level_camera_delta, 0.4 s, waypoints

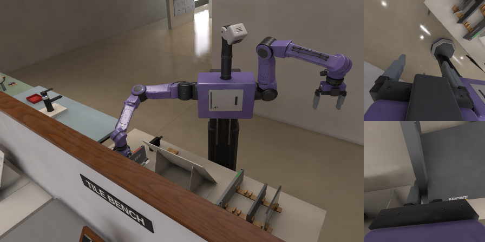R -407 1041 1109, 0 100 0, -81 0 58, 20. L 648 658 1030, 0 100 0, -99 0 12, 94. Base. Camera 1157, -4 56 83, 100 6 0

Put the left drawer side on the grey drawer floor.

R504505521500499500480 L501500500500500500500 B500500500
